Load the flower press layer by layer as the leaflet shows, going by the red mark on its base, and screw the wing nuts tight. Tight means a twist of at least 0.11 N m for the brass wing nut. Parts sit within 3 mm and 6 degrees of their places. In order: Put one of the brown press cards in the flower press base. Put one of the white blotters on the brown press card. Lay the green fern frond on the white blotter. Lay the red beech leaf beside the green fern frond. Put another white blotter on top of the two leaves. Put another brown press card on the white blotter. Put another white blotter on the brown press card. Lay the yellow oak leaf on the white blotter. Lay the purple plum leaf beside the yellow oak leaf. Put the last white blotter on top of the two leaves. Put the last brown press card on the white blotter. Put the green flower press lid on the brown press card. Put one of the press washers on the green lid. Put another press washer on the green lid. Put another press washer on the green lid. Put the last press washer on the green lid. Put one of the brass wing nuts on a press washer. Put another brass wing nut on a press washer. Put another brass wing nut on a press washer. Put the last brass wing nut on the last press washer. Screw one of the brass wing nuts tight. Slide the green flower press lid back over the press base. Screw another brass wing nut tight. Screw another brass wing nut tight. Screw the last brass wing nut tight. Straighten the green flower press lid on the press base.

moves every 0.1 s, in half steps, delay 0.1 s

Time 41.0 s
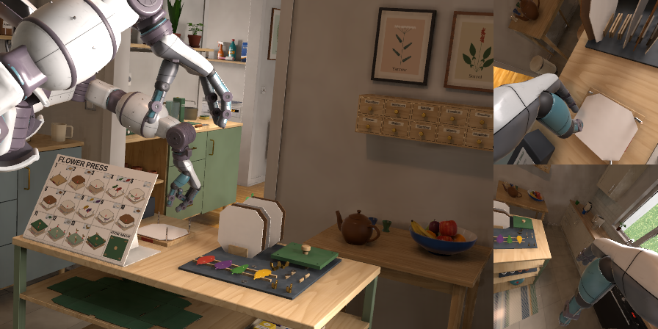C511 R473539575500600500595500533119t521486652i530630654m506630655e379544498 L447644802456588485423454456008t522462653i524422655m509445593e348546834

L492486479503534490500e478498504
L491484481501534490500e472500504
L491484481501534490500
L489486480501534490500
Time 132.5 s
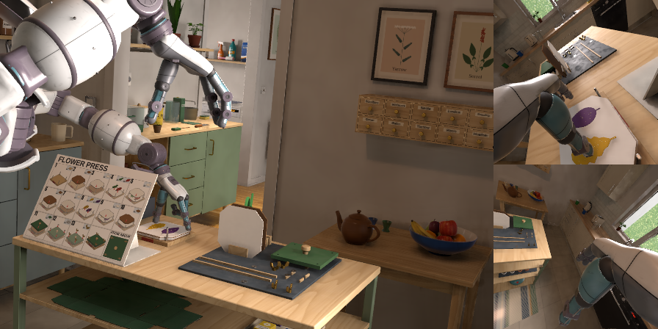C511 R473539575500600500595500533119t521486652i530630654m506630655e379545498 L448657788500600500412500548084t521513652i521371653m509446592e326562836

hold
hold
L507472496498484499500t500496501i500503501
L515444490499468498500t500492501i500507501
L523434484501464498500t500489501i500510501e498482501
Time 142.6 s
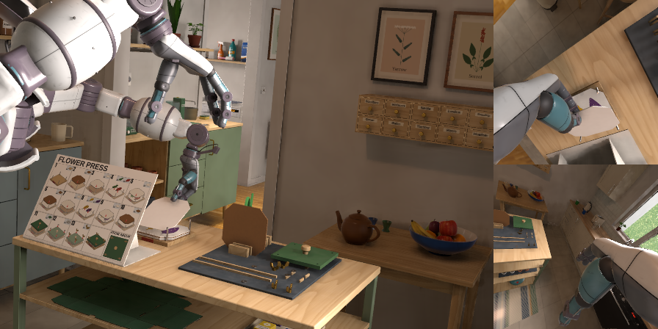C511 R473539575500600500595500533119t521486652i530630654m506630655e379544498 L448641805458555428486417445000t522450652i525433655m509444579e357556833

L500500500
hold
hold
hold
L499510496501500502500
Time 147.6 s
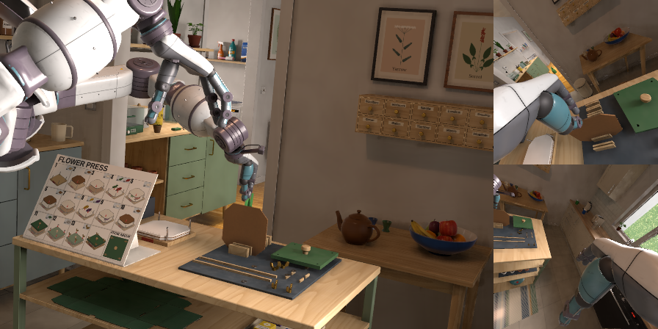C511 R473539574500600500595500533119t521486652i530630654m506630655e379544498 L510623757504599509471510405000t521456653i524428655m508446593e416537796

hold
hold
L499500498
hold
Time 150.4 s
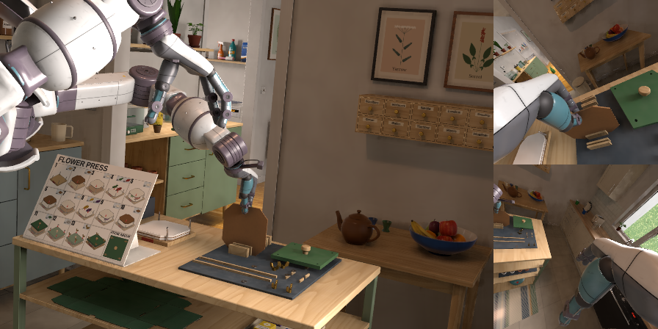C511 R473539575500600500595500533119t521486652i530630654m506630655e379544498 L510630758504600509470510405000t522451653i525432654m509446588e417541797

L500438500m500500496e491460502
L500412500m500500496e487452502
L496404499e487452502
L501392498m500500496e485446502
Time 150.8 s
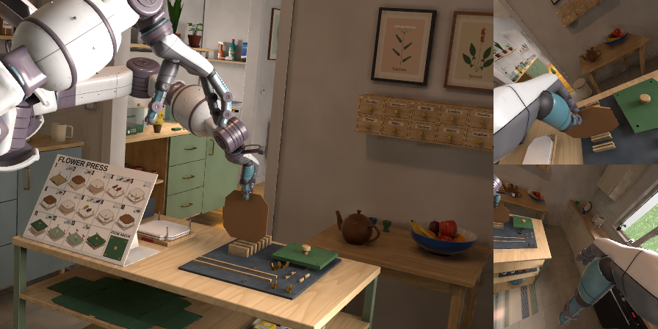C511 R472539575500600500595500533119t521486652i530630654m506630655e379544498 L510610758505599509469510405000t522450653i525432654m509446584e414531797

L500396500e485450500
L502396501m500500496e484450497
L497398503e481454501
L473430521492500506500m500499498e464472525
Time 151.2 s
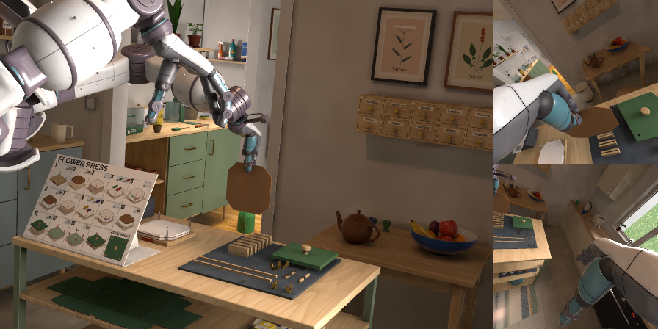C511 R473539575500600500595500533119t521486652i530630654m506630655e379544498 L509589758504600508469509405000t522450653i525432654m509446579e410521797

L450462544482500511500e441492553
L431488563475500514500e423508571
L421508571471500514500e413520577
L418524572470500516500e409530575
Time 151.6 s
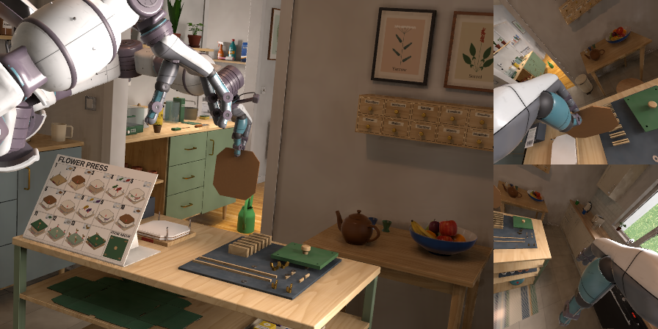C511 R472539575501600500595500533119t521486652i530630654m506630655e379544498 L493587770495599490469488405000t522450653i525432654m509445579e394522811

L421528569470502516500e411536568
L425540563470502518500e414538560
L428546562470500518500
L430556561472500517500
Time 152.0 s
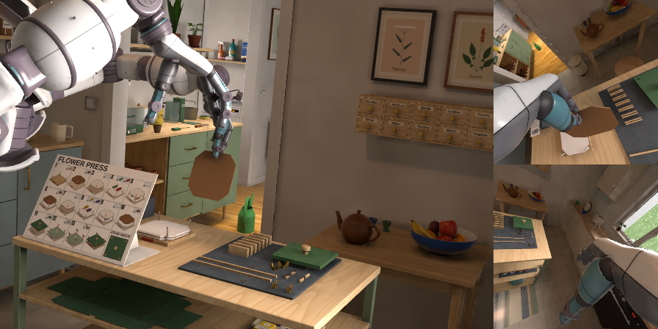C511 R473539575501600500595499533119t521486652i530630654m506630655e378544498 L479594781484594471471467410000t522450653i525432654m509445579e376530824

L435566558472502517500
L438570555472502517500
L441574553472500519500
L444576550472500519500e453538519
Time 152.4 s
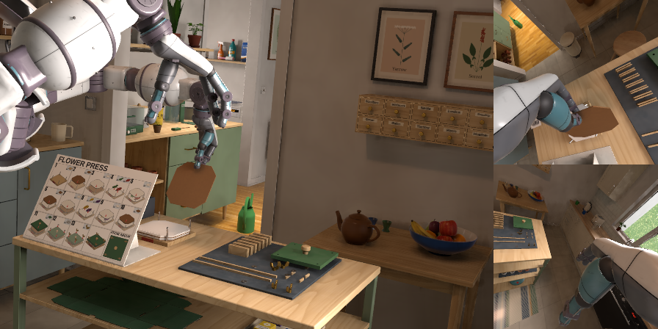C511 R472539575501600500595499533119t521486652i530630654m506630655e379544498 L464609792473583452476446420000t522450653i525432654m509445579e362541831

L447578547472500517500e460536515
L447580545472502517500e465538513
L450582544474502517500e474540509
L462576537477500514500e488534505
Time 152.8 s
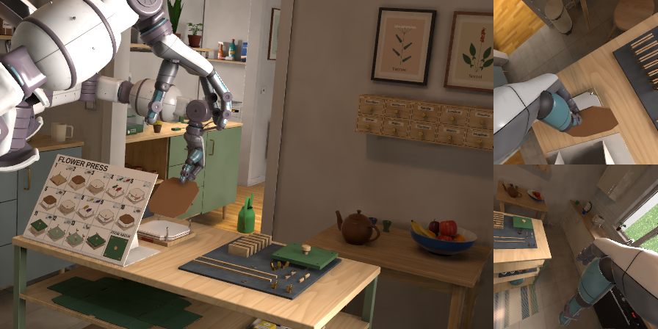C511 R472539575501600500595499533119t521486652i530630654m506630655e379544498 L452625801463567436483427433000t522450653i525432654m509445579e355549833

L472570525481500513500
L484560512490500507500
L494548505
L500528500500500500500
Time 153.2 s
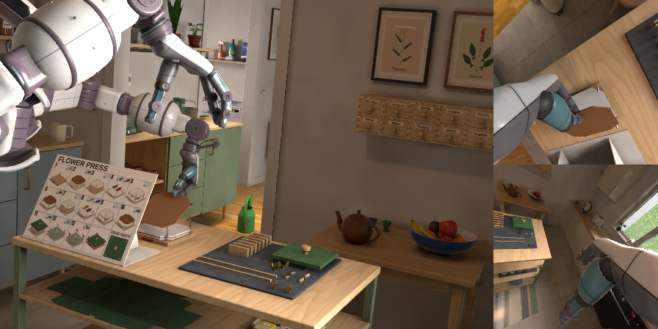C511 R473539575501600500595500533119t521486652i530630654m506630655e379544498 L448639804459559430487421441000t522450653i525432654m509445579e355555833

hold
hold
hold
hold
hold
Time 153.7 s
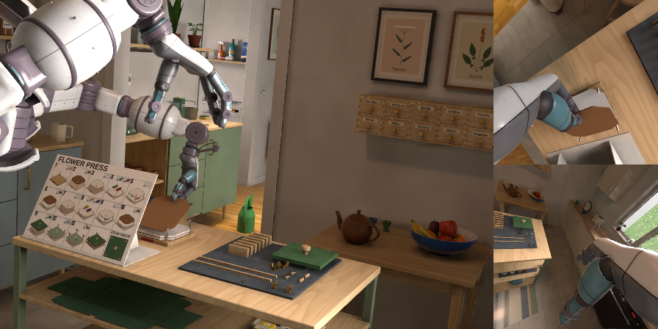C511 R473539575500600500595500533119t521486652i530630654m506630655e379544498 L448639804459559430487421441000t522450653i525432654m509445579e356555833

hold
L495504494
L493510490499502498500
L495514490
L497512495
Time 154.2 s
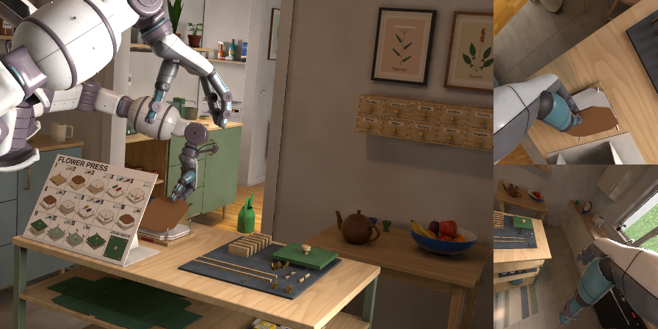C511 R473539575500600500595500533119t521486652i530630654m506630655e379544498 L447641803459559430486420441000t522450653i525432654m509445579e355556833

L499508498
hold
hold
hold
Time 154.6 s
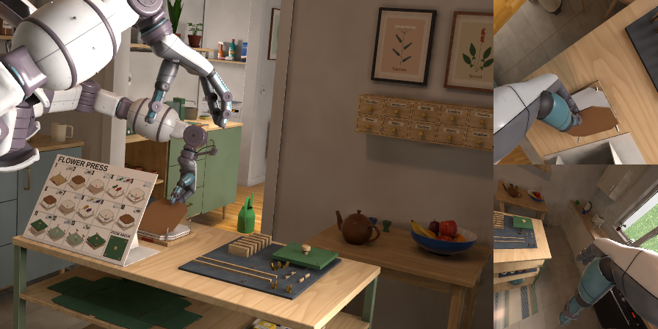C511 R473539575500600500595500533119t521486652i530630654m506630655e379544498 L447642802459559430486420441000t522450653i525432654m509445579e355556833

L499502502t501496499i501504499
L501504502t500499500i500501500
L503506503t500501500i500499500
L503508505502502499500
L504518507510502495500t500501500i500499500
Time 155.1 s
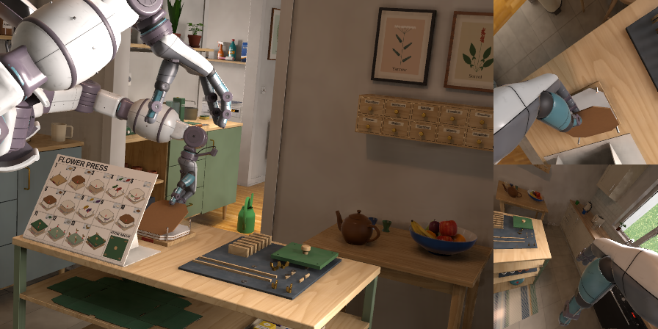C511 R473539575500600500595500533119t521486652i530630654m506630655e379544498 L447643803459559431485421441000t521452653i525431655m509445579e355557833

L504530507518500489500t500501500i500499500
L504538507520500487500t500506500i499495500m500500501e491498502
L504538507518500489500t500510500i498491500m500502504e493498502
L506532508515500490500m500501509
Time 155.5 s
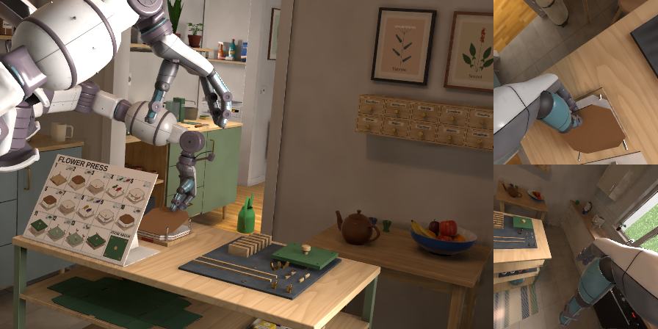C511 R472539575500600500595500533119t521486652i530630654m506630655e379544498 L448652806464572441479432430003t521459653i524424655m509446581e354557834

L505526510512498493500t500505500i499495500m500500506
L509512513506500495500t500501500i500499500m500500504
L510508515m500500503
L509506517i500501500m500500503
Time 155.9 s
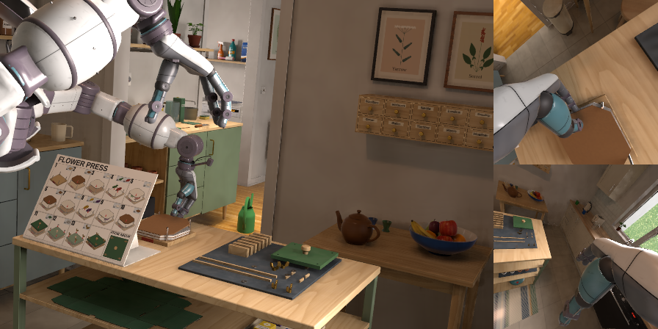C511 R472539575501600500595500533119t521486652i530630654m506630655e379545498 L450655809466575443477435428007t521461653i523421655m509447588e354558834

L509502517m500500503
L510484515i500501500m500500503
L509464513m500500503
L506470508
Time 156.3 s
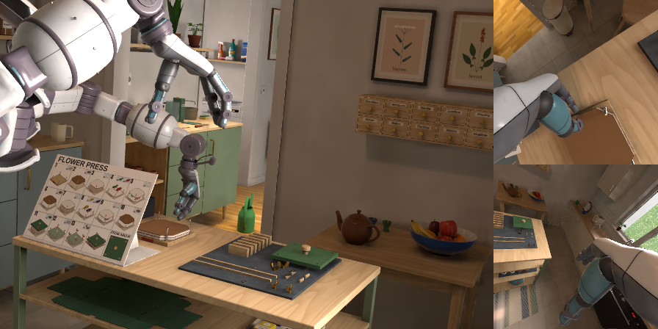C511 R473539575500600500595500533119t521486652i530630654m506630655e379545498 L452651812466575443477435427007t521461653i523422655m509446591e355557834

Lm500499502
hold
hold
hold
